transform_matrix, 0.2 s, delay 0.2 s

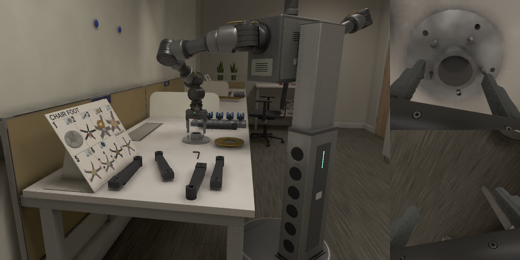R 258 -608 309, 0 0 -100, 0 100 0, 110. L 438 242 57, 0 0 -100, 72 70 0, 82. Base. Camera -790 1123 429, 79 -56 -24, -58 -82 0
right matrix: -1.000 0.001 0.000 0.258 0.001 1.000 0.001 -0.608 0.000 0.001 -1.000 0.309; gripper: 0.110
left matrix: -0.698 0.716 -0.002 0.438 0.716 0.698 0.002 0.242 0.003 0.000 -1.000 0.057; gripper: 0.082
base: 0.000 0.000 0.000

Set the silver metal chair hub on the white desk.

left matrix: -0.699 0.715 0.000 0.439 0.715 0.699 0.002 0.242 0.001 0.002 -1.000 0.048
